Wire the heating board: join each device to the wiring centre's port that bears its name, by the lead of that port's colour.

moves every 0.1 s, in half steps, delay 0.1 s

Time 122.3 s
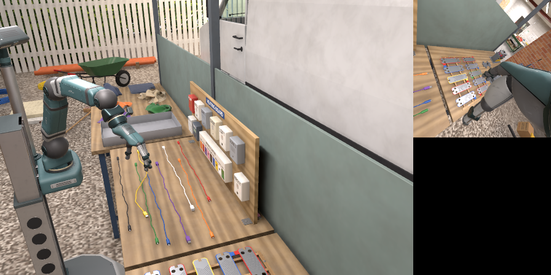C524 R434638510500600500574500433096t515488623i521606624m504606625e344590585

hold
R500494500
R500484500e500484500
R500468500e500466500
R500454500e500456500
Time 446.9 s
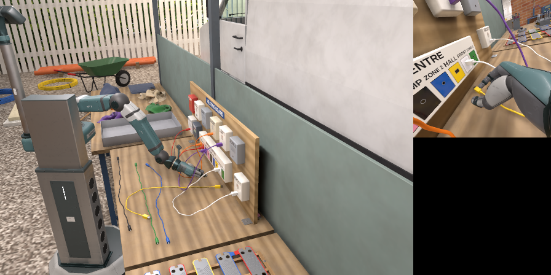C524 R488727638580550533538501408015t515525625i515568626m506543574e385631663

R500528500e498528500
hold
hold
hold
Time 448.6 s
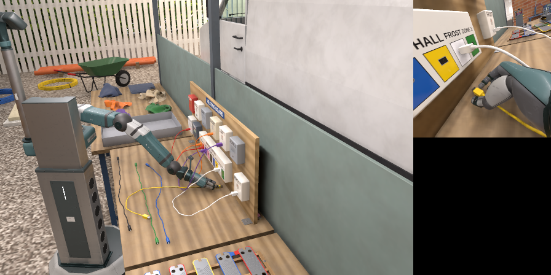C524 R503740631580550532538500407015t515525625i515568626m506543574e385659662

hold
hold
hold
Rt499506500i500494500
hold
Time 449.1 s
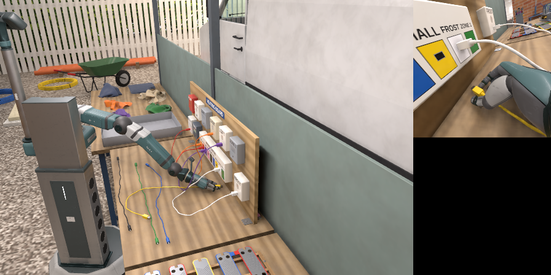C524 R504741630580550532537500407015t516525625i516567626m506543574e385662662

Ri500493500
Rt499505500i500492500
Rt499505499i501492499
Rt499502499i500496498
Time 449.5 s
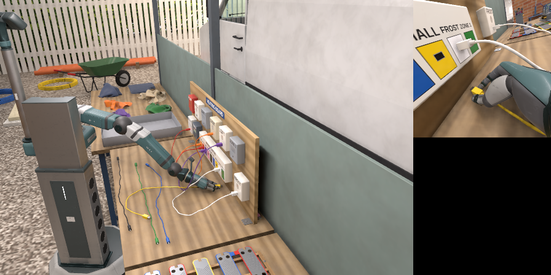C524 R504741630581550532537499407007t516530625i516561627m506543574e385662662

Rt500509497i501490496m500500499
Rt500516495i502485494m500500497
R500500500t501520494i503481493
R500492500t501518494m500500497
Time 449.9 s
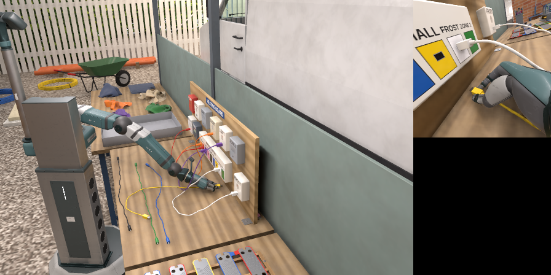C524 R504741630580550532537499407005t516532624i516559625m506543573e385662662

R496484501m500500497
R484478507t501512496i502487495m500500497
R470474516t501506498i502491497m500500497
R451474528m500500497
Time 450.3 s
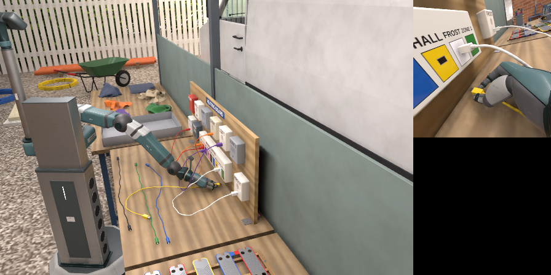C524 R502738631580550532537500407004t516533624i516559626m506544569e386653662

R437474536502498500500t501509498i502490497m500500497
R430474538t501512497i501488496m500500497
R437476536t502514496i502486495m500500497
R462484523t502515495i502484494m500500497
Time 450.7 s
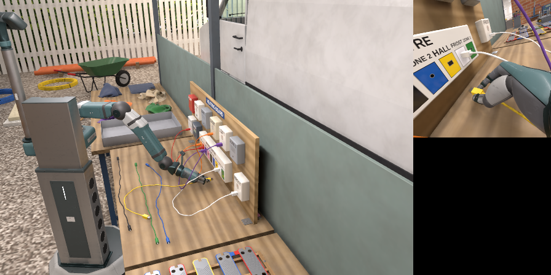C524 R490733637580550533538500407004t515532624i516559626m506544566e385640662

Rt501517494i503482493m500501498
Rt501515495i503484494m500501498
R502500502t501509498i502489497
Rt501507498i502491497
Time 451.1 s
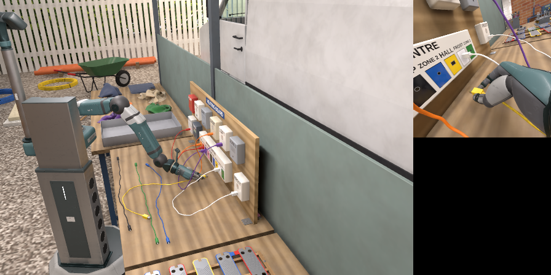C524 R485731639580550533538500408004t515533624i516559626m507545563e385634663

hold
hold
R502472500502500502500
R504446499
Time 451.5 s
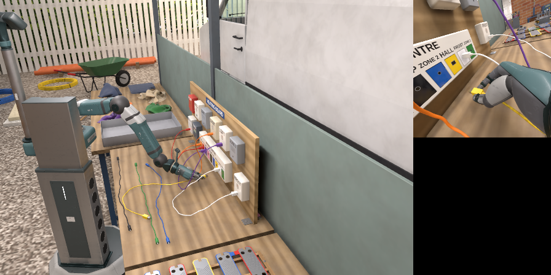C524 R485731640580550534538501408005t515532624i516559626m507545563e384633663

R509436498501500504500t502509498i501490497
R513444497503500505500t502508498i501491497
R517450496503500505500
R522454494501500504500
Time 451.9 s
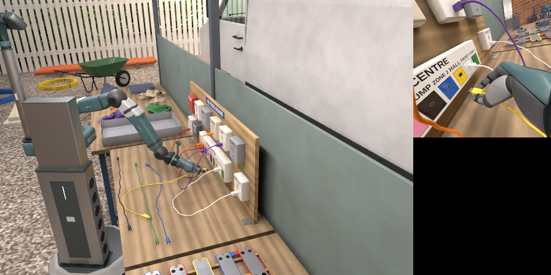C524 R487720639579551534538503408005t515532624i516559626m507545563e382625664

R524460493
R526470491
R524484493
R518494494
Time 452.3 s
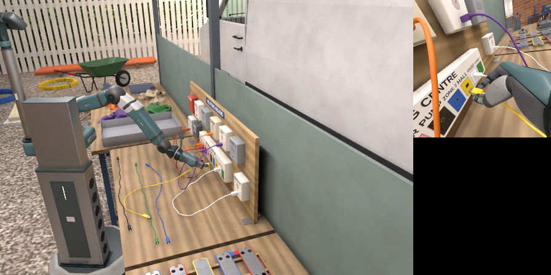C524 R492712638578553535538504408005t516532624i516559626m507545563e381622664

R515500495
R513502495
R509500496
hold
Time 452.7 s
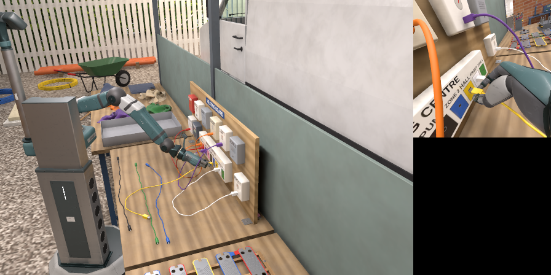C524 R496711636578553535538504408005t516532624i516559626m507545563e382624664

hold
hold
hold
R502502498499498504500
R505502497496498507500
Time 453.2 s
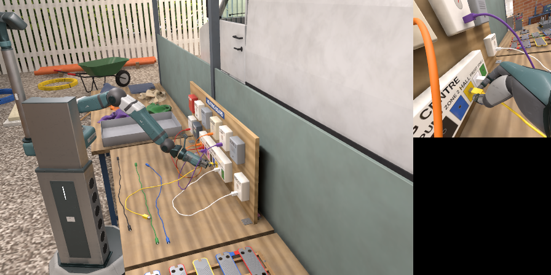C524 R496711636577554535538504408005t516532624i516559626m507545563e382624664

R507504497496498507500
R507506497
R507506497
R504506499
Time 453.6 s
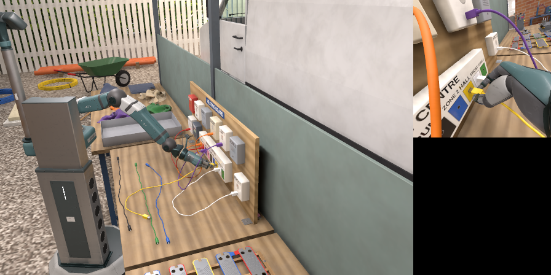C524 R497713635575557535539504408005t516532624i516559626m507545563e382626664

R506500501
R507498504
R508498502500500500500
R508500502t502510497
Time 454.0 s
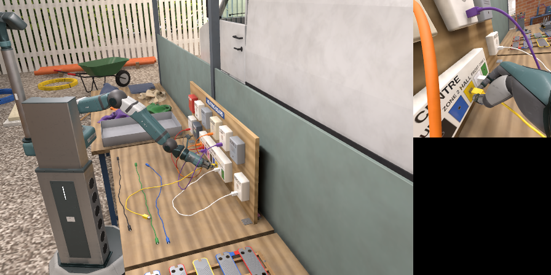C524 R499713636575556535540504408005t515532624i516559625m507545563e383627664

R510500502t502511497i501489497
R512500503t503513496i502488496
Rt503515495i502486495
Rt504516495i503484494
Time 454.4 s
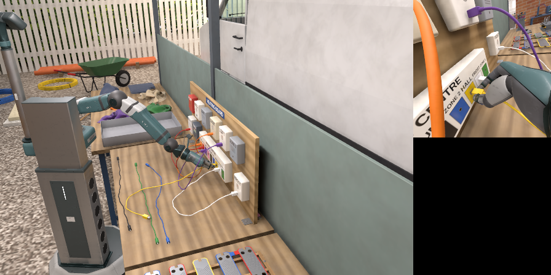C524 R500712636575557535540504408004t515533624i516559625m507545562e383628664

Rt504518494i503482493
hold
hold
R502500502t502509498i501491497
R498500502t500499500i499500500
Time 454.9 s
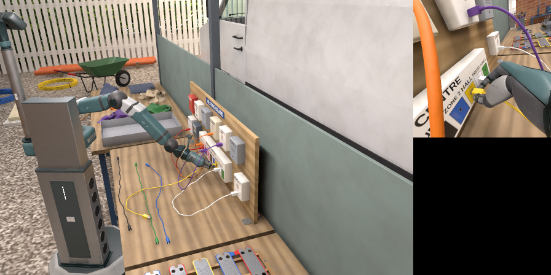C524 R500713635575557535540505408004t515533624i517559625m507545562e383628664

Rt500498500i500502500
Rt500496500i500503500
R500500500
R497500497i500502500
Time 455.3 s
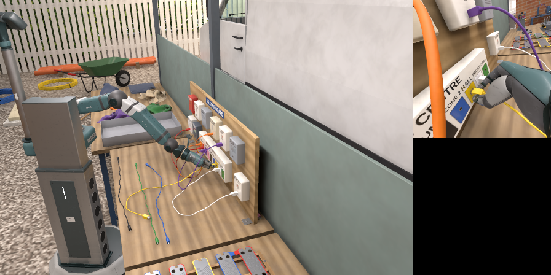C524 R499713636575556535540504408008t515530624i516562626m507545562e383628664

R487502495t500501500i499503500m500500502
R477502493500502500500t500501500m500499505
R473502492m500500503
R475502493500502500500m500500502
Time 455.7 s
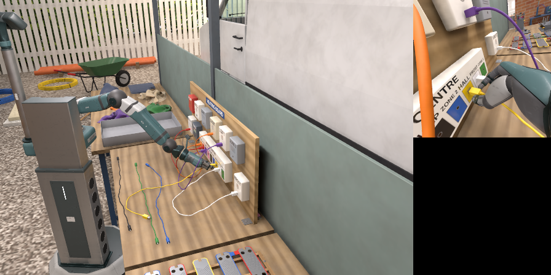C524 R497713635575557534539504408010t515529624i516564626m507544564e382626663

R482502496m500500502
Rt500499501
Rm500497505
R502500502t500499500m500498504
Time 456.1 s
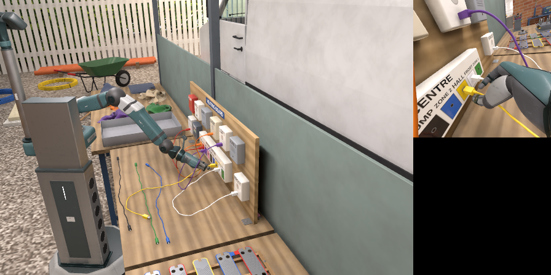C524 R493713634575557534538504408010t515529624i515565626m507544568e381624663

Rm500499504
hold
Rt500505500i500494500m500502503
R500502502
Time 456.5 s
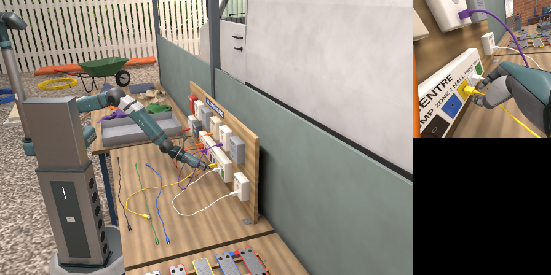C524 R493713634575557534538504408010t515529624i515565626m507542572e381624663

Ri500494500
R500502502t500504500i501493500
Rt500504500i501494500
Rt500504500i501493500
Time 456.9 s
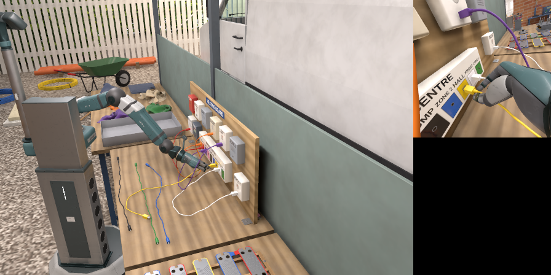C524 R493714634575557534538504408000t515535624i516556626m507544574e382624663

R504498501t500505500i501494499
R510498502t500505500i500498499
R516498503t501504499i501494498
R517496506498498498500t501512496i502486496m500500498
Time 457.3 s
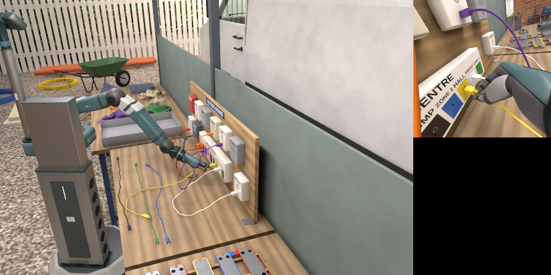C524 R495714634575557534538505408000t514537625i516553626m507544574e382625663

R519496508t503520492i504479492m500500497
R524498513500498500500t503524490i504476489
R527498516500498500500m500500497
R530496521500496498500m500500497
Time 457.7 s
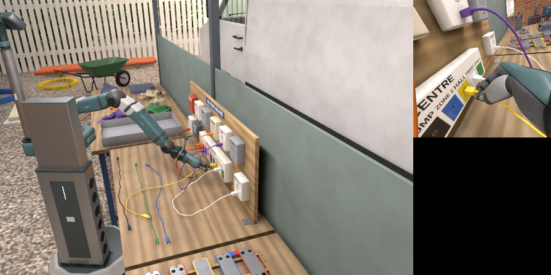C524 R495714634575557534538505408000t513538624i517551625m507544571e382626663

R532496523498496498500m500500497
R530494523m500500497
R530494523
R524496521i504477489m500500497
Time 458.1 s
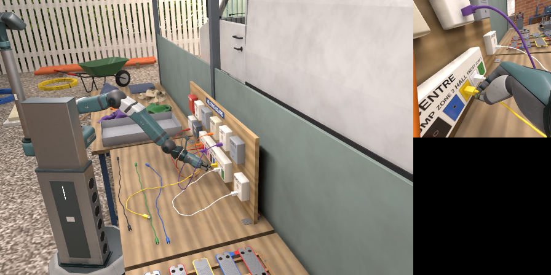C524 R496714634575557534539505408000t512539624i517551626m507544568e383626663

R519496518
R508494510498500498500m500500497
R499494506
R497494505
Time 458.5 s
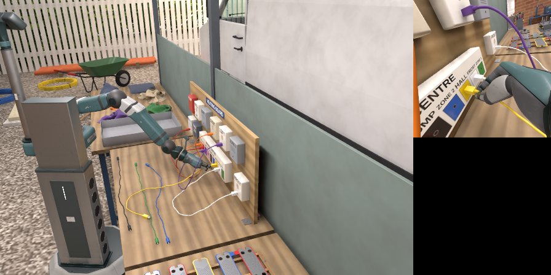C524 R496714634575557534539504408000t513540624i517552626m507544565e382626663

R495492503500500500500m500501498
R495492503
hold
R497492503500500498500
hold
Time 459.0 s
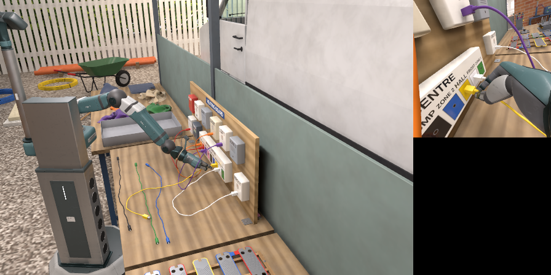C524 R496714634575557534539504408000t514540624i517552626m507545562e382626663

R496492501
R496492501
Rt504518493i504479491m500500501
R495490503t503505497i501493496m500499505
Rt502492500i499512500m500499506
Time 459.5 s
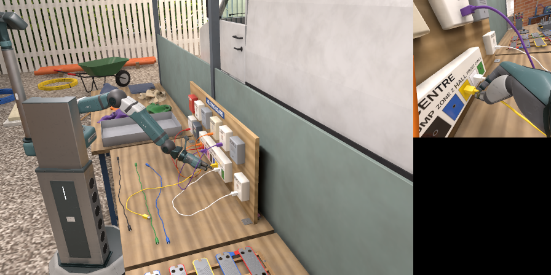C524 R496714634575557534538504408000t514540624i517552626m507545563e382626663

Rt501487501i498516500m500498509
R489480502498498500500t501487501i498517500m499499507
R485472503493496505500i499510500
R474460509488492508500t500497500i500503500
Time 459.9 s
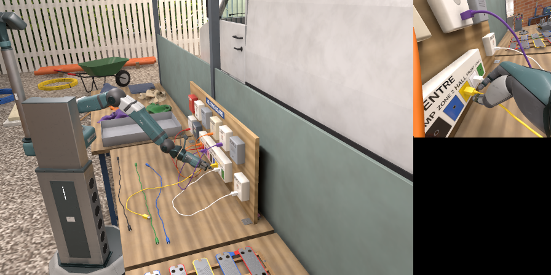C524 R494711634575557534539503408012t515527625i515567625m506543572e381622663

R455452517481488512500m500501502
R443456529477484513500i500499500
R438470540474480515500
R440484551472478515500
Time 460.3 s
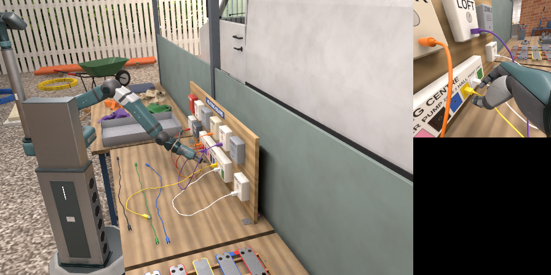C524 R486704637568566532546495411015t515526625i515568625m506543574e376611665

R441492557473476513500
R442500561473476511500
R445506564473476511500
R447510566475474511500
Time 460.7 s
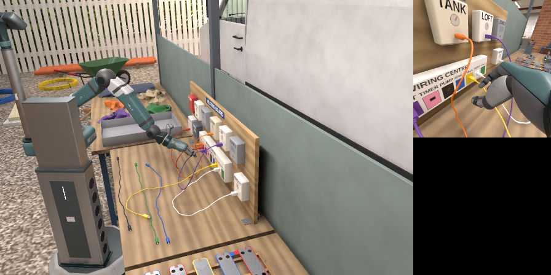C524 R471702649556579527562482424015t515526625i515568625m506544574e369598671

R449512569476474509500
R450512569476474507500
R452514572474472505500
R454516574475472503500
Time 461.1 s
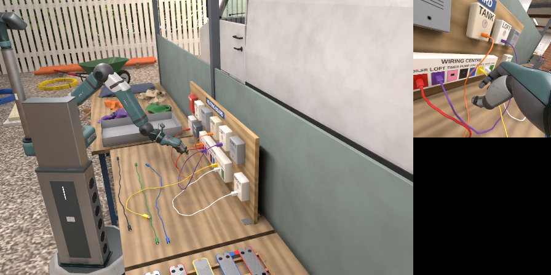C524 R459705663546586521576473442015t515526625i515568625m506544574e366593676

R454516574477472503500
R455518576477472503500
R457518577477472501500
R457518577478472499500
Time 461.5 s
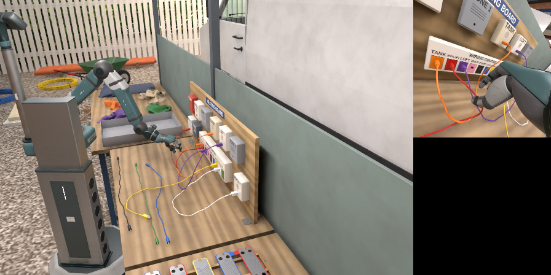C524 R450708676542590514586466461015t515526625i515568625m506544574e366592681

R457516577478472497500
R457516577478472497500
R457518577478470497500
R459518579478470495500
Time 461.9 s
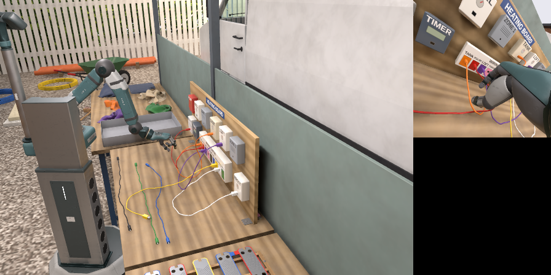C524 R441712691541591508591460486015t515526625i515568625m506544574e366592688

R459518579479470493500
R459518579481470494500
R459518579481470492500
R459516579481470492500
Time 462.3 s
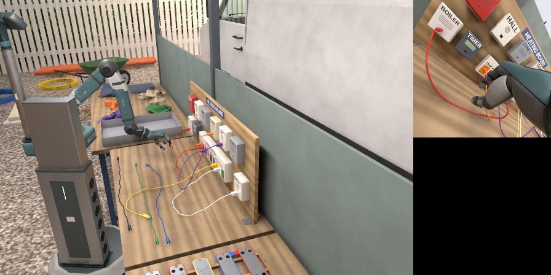C524 R431716708544590502588456516015t515526625i515568625m506544574e368595698

R459516579482470490500
R456516581484470490500
R456516581484470488500
R454516582484470488500
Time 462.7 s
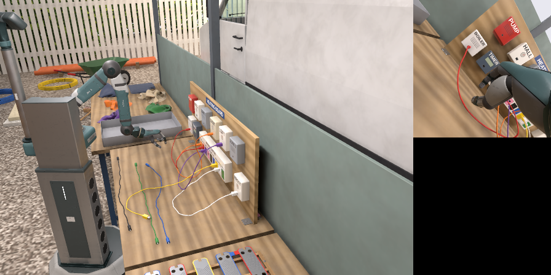C524 R423719724551586500579453540015t515526625i515568625m506544574e369599709

R454516582484468488500
R453516584486468487500
R451516586489468485500
R449514585489468485500
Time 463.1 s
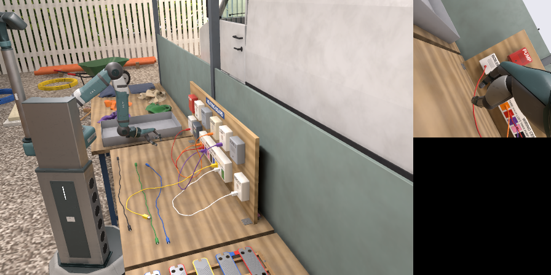C524 R415722739557582502565453560015t515526625i515568625m506544574e369602718

R445514586489468485500
R442514588491468486500
R440516587493468486500
R451512567494476491500
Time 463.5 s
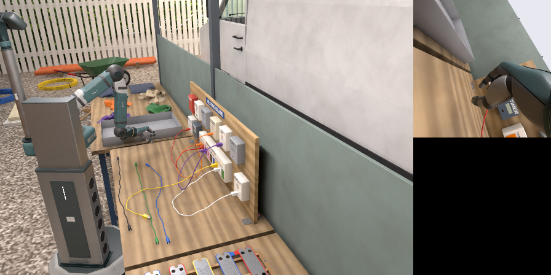C524 R402725759565575511541452578015t515526625i515568625m506544574e364610735

R474506535497488495500
hold
hold
hold
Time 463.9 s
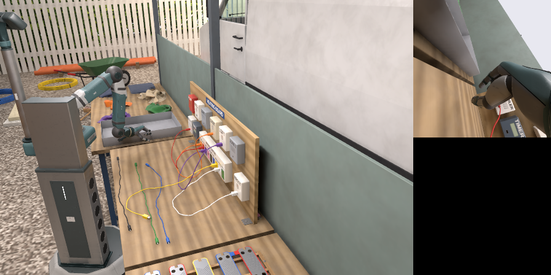C524 R398726766567573515533453582015t515526625i515568625m506544574e363611738

R500494500
R500484500e500484500
R500470500e502470500
R500456500e500456500
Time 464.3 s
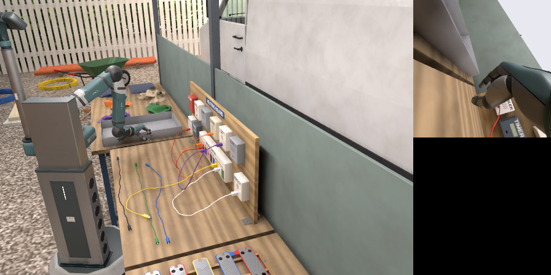C524 R398725766567573515533453582015t515526625i515568625m506544574e362610738

R500446500e495446497
R500446500e495446497
R498456500e500456500
R500460500e502460502
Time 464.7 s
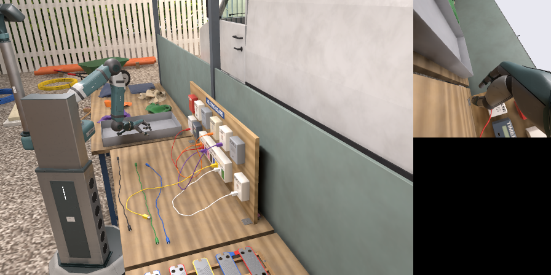C524 R398713766567573515533453582015t515526625i515568625m506544574e362597737

R500458500e502458500
R500456500e500456500
R500460500e502460500
R500470500e505472505
